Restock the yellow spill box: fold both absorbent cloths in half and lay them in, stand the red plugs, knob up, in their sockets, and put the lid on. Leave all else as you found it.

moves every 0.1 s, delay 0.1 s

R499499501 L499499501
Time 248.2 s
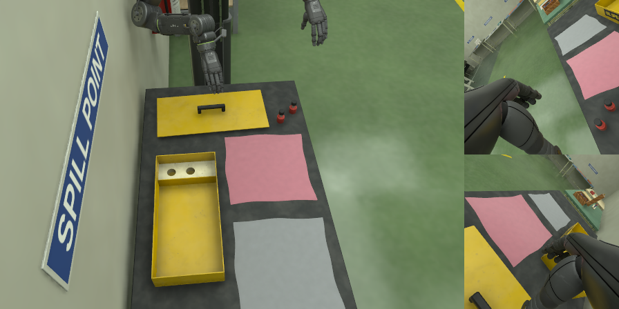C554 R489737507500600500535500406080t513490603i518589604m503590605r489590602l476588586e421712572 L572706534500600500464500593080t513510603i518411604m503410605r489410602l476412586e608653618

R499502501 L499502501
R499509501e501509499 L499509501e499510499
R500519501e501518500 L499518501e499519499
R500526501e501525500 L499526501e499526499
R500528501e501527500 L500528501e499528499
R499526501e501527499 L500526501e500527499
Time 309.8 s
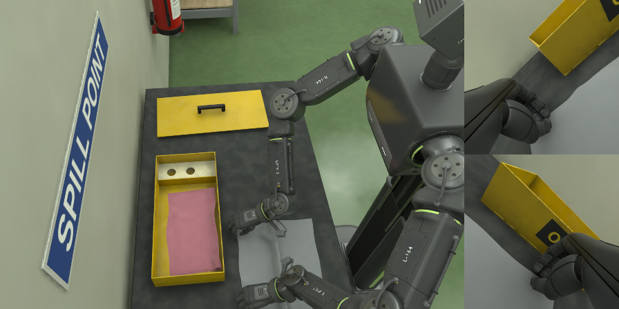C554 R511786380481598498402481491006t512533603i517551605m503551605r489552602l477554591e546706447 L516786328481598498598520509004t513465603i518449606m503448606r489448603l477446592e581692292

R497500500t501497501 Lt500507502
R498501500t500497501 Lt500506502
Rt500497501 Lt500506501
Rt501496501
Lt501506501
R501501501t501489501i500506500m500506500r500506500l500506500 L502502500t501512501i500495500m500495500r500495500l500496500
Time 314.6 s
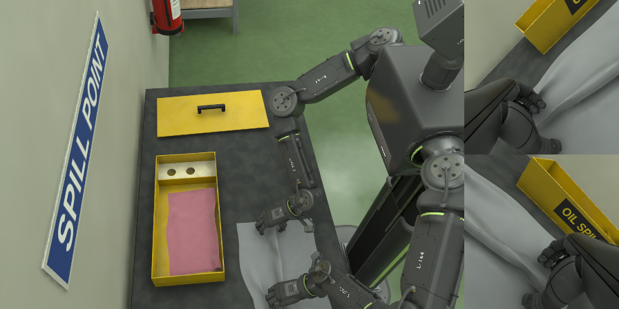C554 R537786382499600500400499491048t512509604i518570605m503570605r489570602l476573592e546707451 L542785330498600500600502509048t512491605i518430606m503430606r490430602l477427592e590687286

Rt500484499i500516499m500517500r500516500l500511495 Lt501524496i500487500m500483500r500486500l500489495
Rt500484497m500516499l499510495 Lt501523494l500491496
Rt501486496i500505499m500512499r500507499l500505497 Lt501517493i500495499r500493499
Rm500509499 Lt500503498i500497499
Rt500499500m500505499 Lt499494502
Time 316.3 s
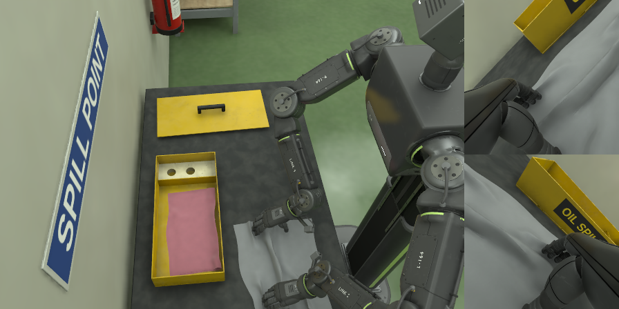C554 R537786382498600500400498491080t513489603i518589604m503591605r489590602l477585587e547708451 L542786330498600500600502509080t512511603i518411604m503410605r489410602l477413586e589687286

Rt499505501i500499500r500498500l500498501 Lt501495501i500501500m500501500r500502500l500501501
R501497501t500512502i500494501m500492500r500492500l500495503 L500497501t500489502i500506501m500508501r500507500l500506503
R501491501500500499500t500515501i500489501m500487500r500487500 L501491501500500502500t500483502i500511501m500514501r500512500l500509504
R500487501t500508501m500487501r500488500l500496502 L501487501t500485501i500509500r500512500l500508504
R500485501t500504500i500495500m500495500r500494500l500497501 L501485501t500489500i500506499m500512500r500512500l500507503
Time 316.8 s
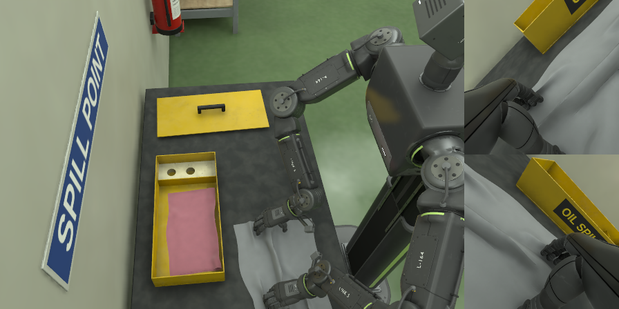C554 R537785382499600500400499491071t513499605i518582605m503583605r489582602l477581590e546707451 L542785330498600500600502509071t513502605i518419607m503418605r490417602l477419589e590687286

R501487502r500497500l500497501 L502487501t500498500i500507499m500505500r500505500l500508501
R502490501t500507500i500498500m500499500r500497500l500496501e495493500 L503490501t500496500i500502500m500505500r500505500
Rt500502500i500497500m500497500r500499500l500499500e496494498 L505494501i500503500m500504500r500504500l500503500
Rt500504500m500498500 L506497501t500499500i500500499m500501500
Rt500498500m500499500l500499501 L506499501t500495500i500504500m500501500
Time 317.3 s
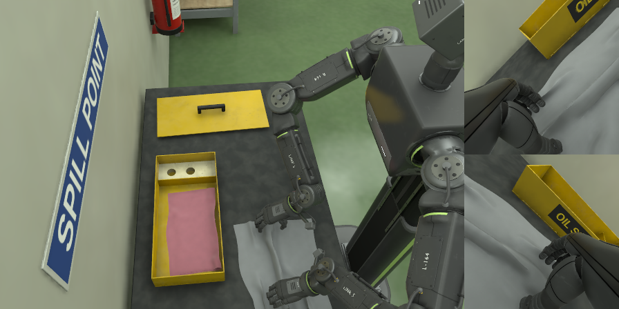C554 R537780382499600500400499491058t513506605i518576605m503576605r489574602l477575591e544705452 L542780330497600500600503509050t513491605i518428606m504429606r490429602l477429592e592685284

R502501501 L506501501t500499500i500502500m500501500
R502503502t500498500l501499501 L504502502t500498499i500502500
R501504502l500501500 L503504502t500502500
R501504501
L501502501t500501500
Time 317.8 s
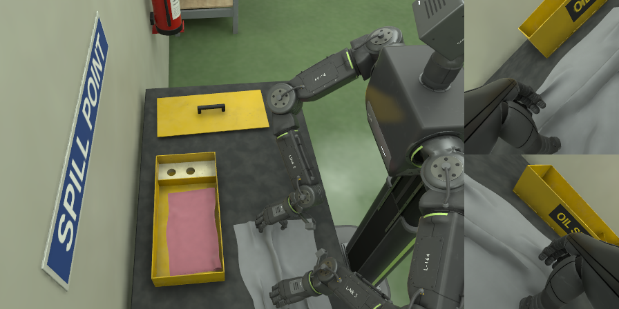C554 R537781382499600500400499491058t513504605i518575605m503575605r489575602l477575592e544705452 L544781331497600500600503509045t513489604i518431605m504431606r490431602l477429592e593685284

hold
hold
hold
R500504502 L501504501500500499500
R500508502500500499500 L501508501500500498500
R500510501 L501510501
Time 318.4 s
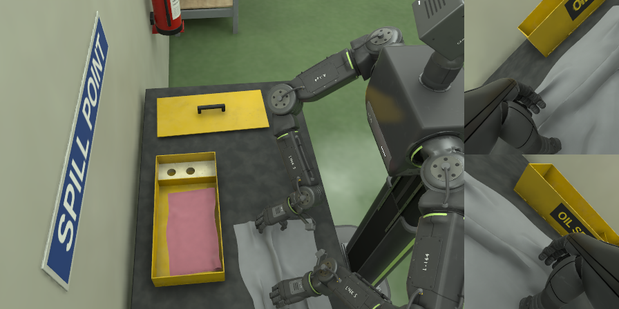C554 R537782382499600500400499491058t513504605i518575605m503575605r489575602l477576591e545706451 L544782331497600500600503509046t513490604i518431605m504431606r490431602l477429592e593686285

R501508500 L500508500
R501506501 L501506501
R501504501 L501504501
hold
hold
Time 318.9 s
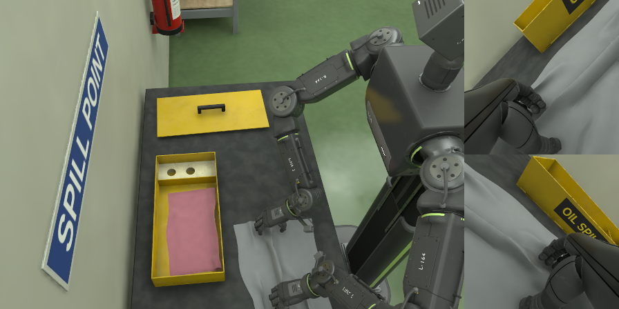C554 R537786382500600500400500491058t513504605i518575605m503575605r489575602l477576591e546707451 L544785331499600500600501509046t512490604i518431605m503431606r490431602l477429592e591688286

hold
Rt500504500i500495500m500495500r500495500l500494500 Lt500495500i500505500m500505500r500505500l500504500
R500501501
Ri500495500r500495500l500495500 Li500505500m500505500r500505500l500504500
Rt500504500i500495500m500495500r500495500l500495500 Li500505500m500506500r500505500l500504500
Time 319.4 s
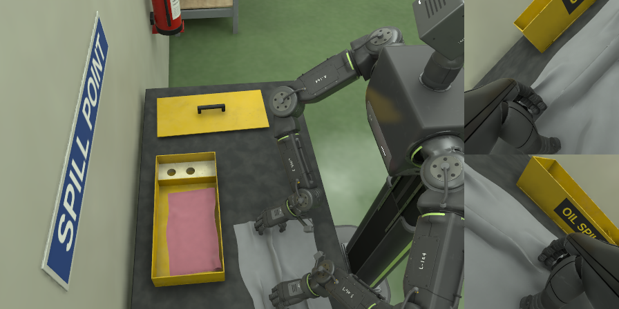C554 R537786382500600500400500491054t513505605i518571605m503574605r489570602l477570592e546707451 L544785331499600500600501509042t512489604i517435605m503432606r490435602l477433592e591688286

Ri500495500m500495500r500495500l500494500 Lt500495500i500505500r500505500l500504500
Rt500504500i500495500m500495500r500495500l500495500 Li500505500m500506499r500505500l500504500
Rt500504500i500495500m500495500r500495500l500495500 Lt500495500i500505500m500501499r500505500l500504500
Rt500505500i500495500m500495500r500495500l500495500 Li500505500r500505500l500505500
Ri500495500m500495500r500495500l500495500 L500501500t501494500i500505500r500505500l500505500
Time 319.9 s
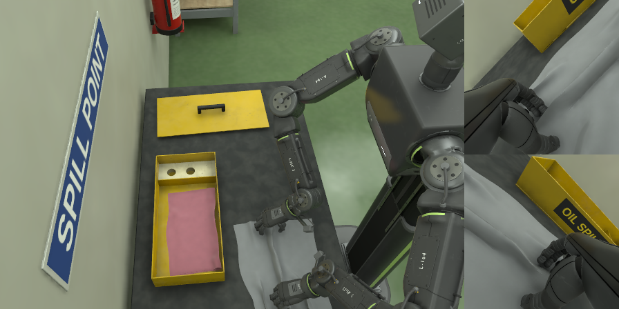C554 R537786382500600500400500491048t512508605i518568605m503570605r489563602l477562592e546707451 L544785331499600500600501509034t512486605i517443605m503436605r490443602l477439592e591688286

Rt500505500i500495500m500495500r500495500l500495500 Li500505500r500505500l500505500
Rt500505500i500495500m500495500r500495500l500495500 Lt501493500i500505500r500505500l500505500
Rt500505500m500495500r500495500l500495500 Lt500498500i500505500r500505500l500506500
Rt500506500i500495500m500495500r500495500l500495500 Li500505500r500505500l500506500
Rm500495500r500495500l500495500 L500500500i500506500r500505500l500506500
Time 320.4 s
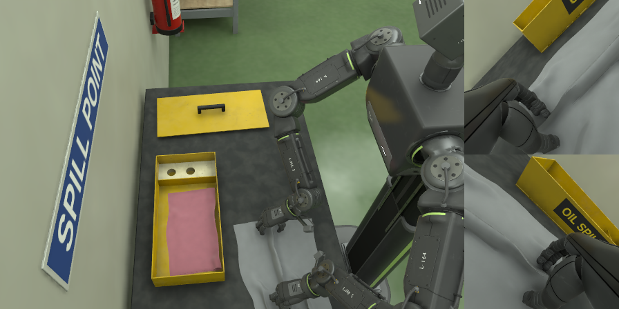C554 R537785382500600500400500491040t512512605i518566606m504564605r489555602l476554592e546707451 L544785331499600500600501509031t512486605i517450606m503435605r490451602l476448592e591687286

Rt500506500i500494500m500495500r500495500l500495500 Li500506499r500505500l500506500
R502501501t500507500m500495500r500495500l501495500 Li500507499r500505500l501506500
Ri500493500m500495500r500495500l501495500 L501501501i500507499r500505500l501506500
R502501501t501507499i500498499m500495500r500495500l500495500 Lr500505500l501506500
Rt501508499m500495500r500495500l500495500 Li500505499r500504500
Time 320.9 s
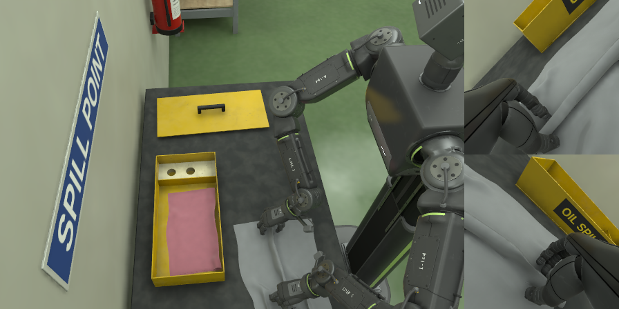C554 R537785382500600500400500491030t512518605i517565606m504556605r489547602l477547592e546707451 L544785331499600500600501509027t512486605i518458605m503435605r489458602l477457592e591687286

Rt500507500m500495500r500495500l500495500 Lt501489499i500502499m500502500r500493500l500493499
Rm500494500r500495500l500495500 Lt502484498i499503499m500503500
Rt500505500m500498499r500495500 Lt502480496i499504498m500504499
Rt500507499m500499499r500496500 L500500500t502482496i499506498m500504500r500499500l500498500
Rt500507499 Lt501486496m500504499r500502500l500501500
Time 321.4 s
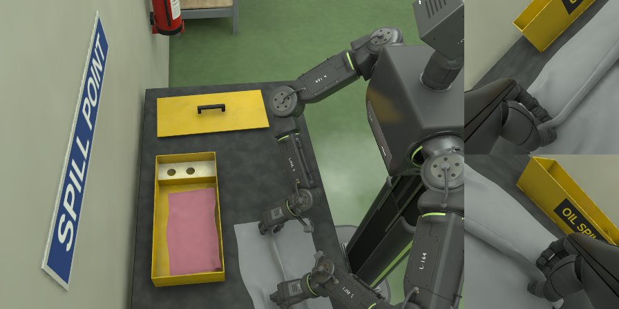C554 R537785382500600500400500490019t512526605i518564605m503552605r489540602l476540592e546707451 L544785331499600500600501509012t513475604i517462604m503438604r489453602l477451591e591688286

L501500500t501489497i500506498m500503500l500502500
Rt501505499i500499500m500499500r500511500l499507500 Lt501489497m500502500r500502500l500502500
Rt501510497i500496499m500497499r500514500l500515500 L500501501t501489497i499507497m500502500l500502500
Rt502514495i500493499m500496499 Lt500487497m500502500r500502500l500502500
R500500501t501513495i500493499l501508500 Li499507497m500502500l500502500
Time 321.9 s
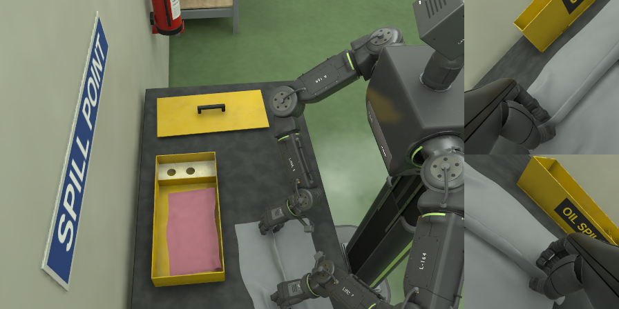C554 R537786382500600500400500491011t513533604i517562605m503551605r489549602l476549592e546707451 L544786331499600500600501509009t513474604i517462604m503442604r489456602l477454591e591688286

Rt501508497 L501502500
R501500501 L501501500m500501500r500501500l500501500
R500501501m500497499r500499500l500499500 Lt501487496m500501500r500501500l500501500
hold
R500501501t500503499i500499500 Lr500501500
hold
Lt501487496
R501502501r500499500 L500500500
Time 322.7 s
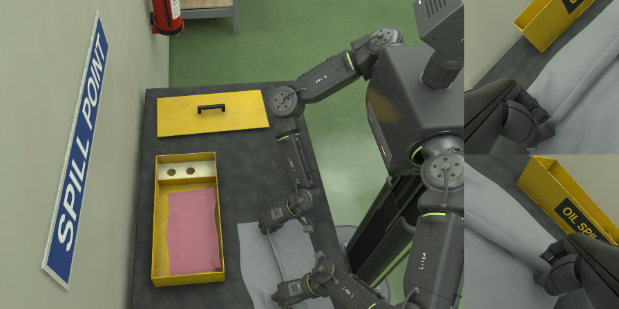C554 R537786382500600500400500491000t514541601i517555604m503549604r489551602l477553592e546707451 L544785331499600500600501509007t513473604i517461604m503445604r489458603l477456591e591688286

hold
R501501501 L500501500l500501500
R500501501
hold
R500502501 L499501500
hold
R499502501 L499502500
hold
L498501500
R499501501
hold
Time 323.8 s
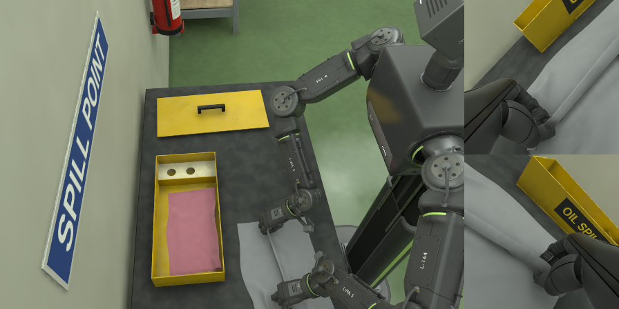C554 R537786382500600500400500490000t514540601i517555604m503549604r489550602l477553592e546707451 L544785331499600500600501509007t513473604i517461604m503445604r489458603l476457591e591688286

R499502501 Lm500501500
R499502501 L499502500
Rt500504499m500498500l500499500
R498501501 L498501500t501486496r500501500
hold
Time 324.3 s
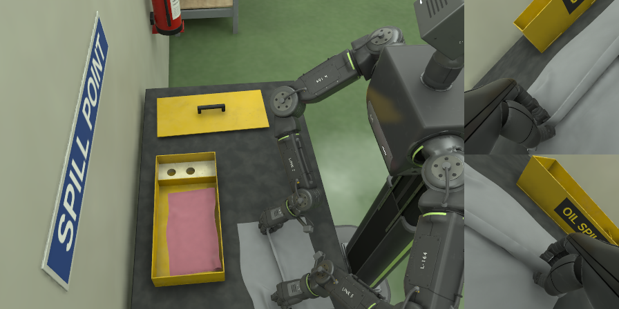C554 R536786382500600500400500491000t514540601i517554604m503549604r489550602l477552592e546707451 L544785331499600500600501509007t513473604i517461604m503446604r489458603l476457591e591688286

R498502501m500497499
Rt500505498i500499500r500499500
R498502501 L499502501
Rl500499500
L498501501
hold
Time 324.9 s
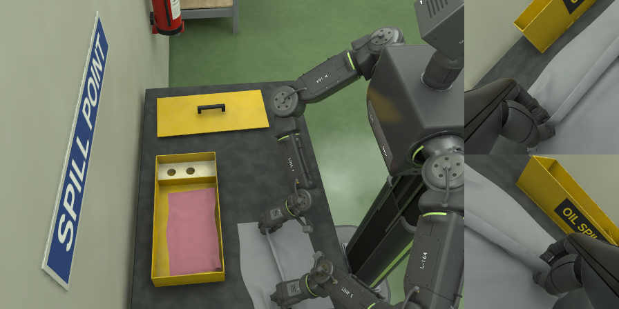C554 R536786382500600500400500491000t513540602i517554604m503548604r489549602l477551592e546707451 L544785331499600500600501509007t513473604i517461604m503446604r489459603l476457591e591688286

R498501501
L498502500
R498502501
R498502501
L499501501
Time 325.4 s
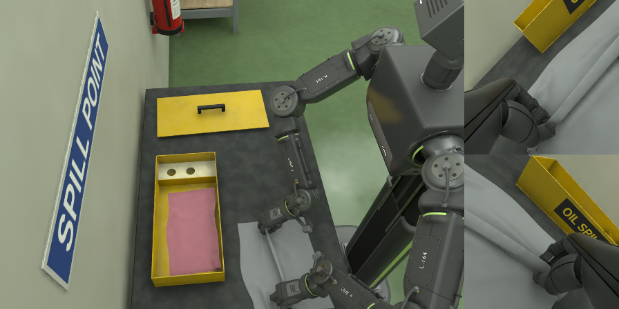C554 R536786382500600500400500491000t513540602i517554604m503548604r489549602l476551592e546707451 L543785331499600500600501509007t513473604i517461604m503446604r489459603l476457591e591688286

R498501501
hold
R498502501t501506498 L499502500
R498502501
L499501500
hold
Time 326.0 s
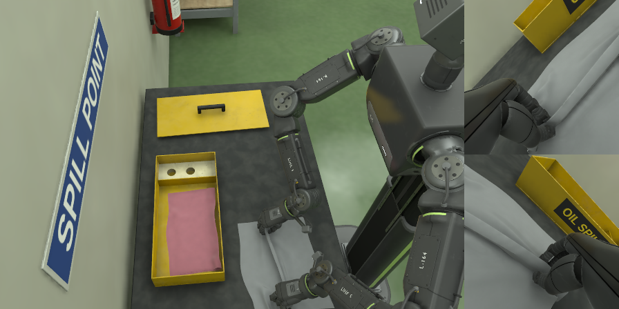C554 R535786382500600500400500491000t513540602i517554604m503548604r489549602l476551592e546707451 L543785331499600500600501509007t513473604i517461604m503446604r489459603l476457591e591688286

R498502501i500499500
Rr500499500
hold
Rm501497500
hold
Rt500507497l500499500
R499502501m500497499
hold
R499501501
hold
R499500501 L499500501
hold
L500500501
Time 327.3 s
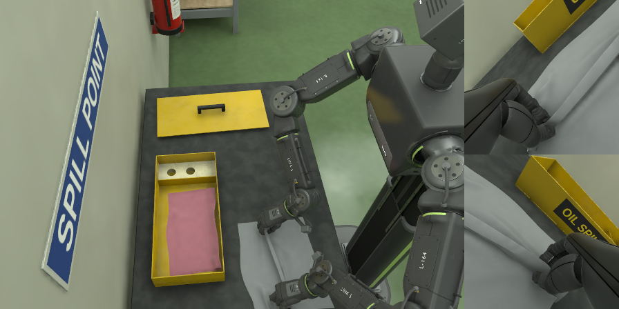C554 R535786382500600500400500491000t514539602i517554604m503547605r489549602l476550592e546707451 L543785330499600500600501509007t513473604i517461604m503446604r489459603l476457591e591688286

hold
hold
hold
R500501502t500505498i500500501m500499499r500502500l500502500
Rt499487504i500512503m500514503r500514503l498513501
Rt499462504i500526502m500533503r500532502l499525500
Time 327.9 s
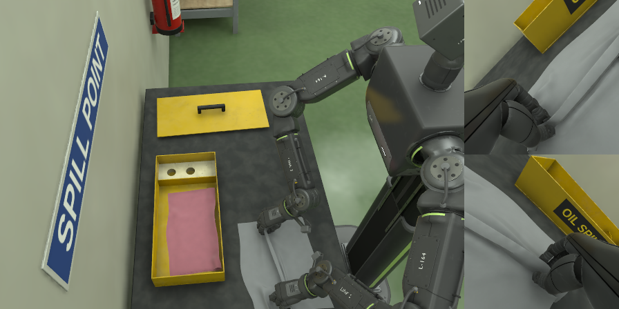C554 R535786382500600500400500491000t514539602i517554605m503548605r489550602l476551592e546707451 L543785330499600500600501509007t513473604i517461604m503446604r489459603l476457591e591688286

R500502502500501501500t499452500i500532500m500537501r500535500l500531495
R499503502t500456496i500530497m500533499l502523493
Rt500465492i500521494m500529496r500513497l502512494
Ri500516494m500526495l501506497
R499502501t500497499i500511495m500520495l500504498
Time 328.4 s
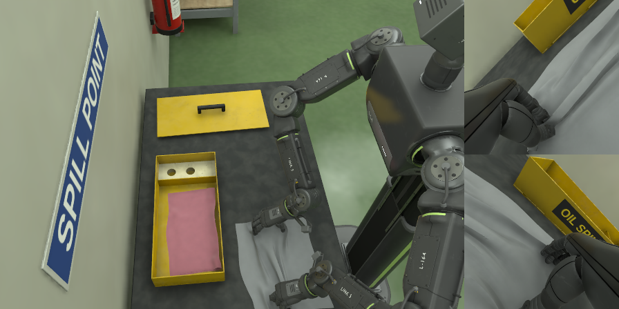C554 R535786382499600500400499491080t513488603i518588604m504583606r489587603l477584588e546707451 L543785331499600500600501509007t513473604i517461604m503446604r489459603l476457591e591688286

Rt500503501i500498501
Rt500506503i500494503m500504499
Rt500505502i500494503m500499500
Rt500505502m500496502
R500500501t500505502m499494502
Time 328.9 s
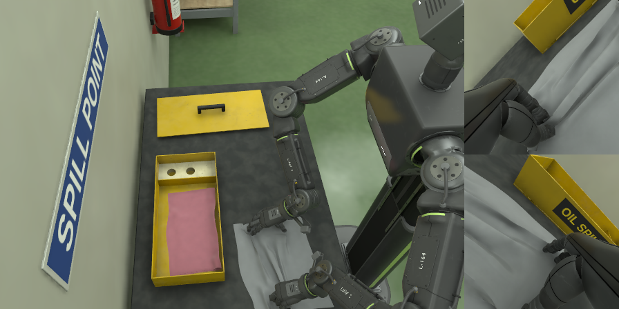C554 R535786382499600500400499491080t513486602i517591603m504601602r489590602l477588586e546708451 L543785330499600500600501509007t513473604i517461604m503446604r489459603l476457591e591688286

Rm499493502
R499500501t499504501m500492502
hold
Rt499504501m500496501
R500500501500500499500m500496501
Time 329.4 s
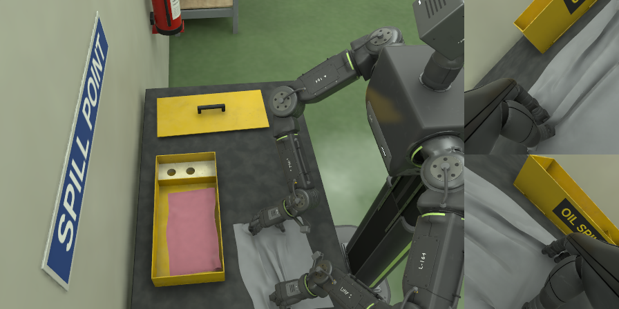C554 R534786382499600500400499491080t512489603i517588604m503593604r489590602l477588586e546707451 L543785330499600500600501509007t513473604i517461604m503446604r489459603l476457591e591688286

Rt500503501
R500500501500500498500m500496501
Rm500495502
hold
R501500501500500498500t500498500
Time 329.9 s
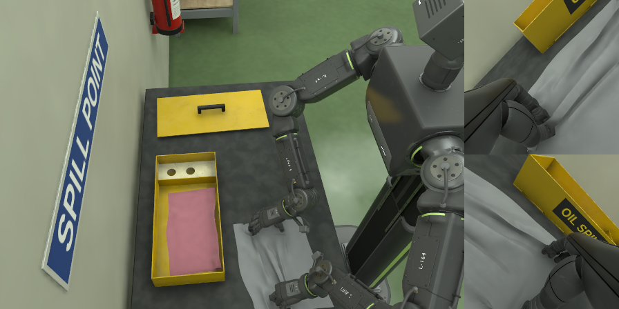C554 R534786382501600500400501491080t512492604i517588605m503592605r489590602l477588586e546707451 L543785330499600500600501509007t513473604i517461604m503446604r489459603l476457591e591688286

Rm501495501
Rm501494501
R501501501500500498500
R501500500
R500500500500500497500m500494501
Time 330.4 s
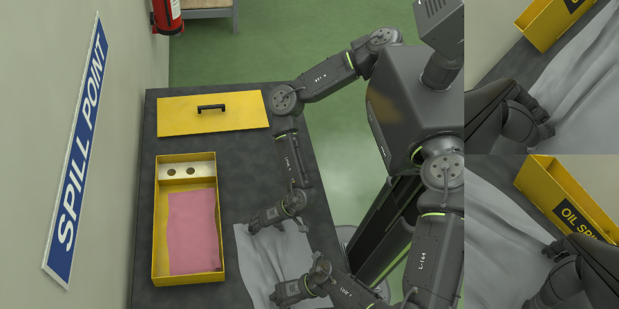C554 R534785382502600501400502491080t512490603i517588605m504591605r489590602l477588586e546707452 L543785331499600500600501509007t513473604i517461604m503446604r489459603l476457591e591688286

hold
R499500500t500499500
R498500501499500498500
R497500501
R497501501
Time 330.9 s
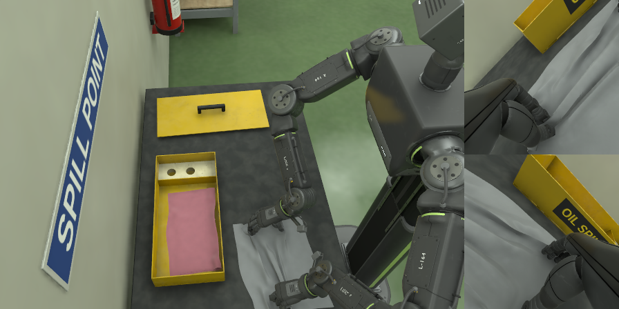C554 R533785382504600501400504491080t512489603i517588605m503588605r489590602l477588586e545706452 L543785330499600500600501509007t513473604i517461604m503446604r489459603l476457591e591688286

R497501500500500499500
R497501500m500499500
R497501500m500501500
R497501500m501503500
R496501500i501503499m501504500
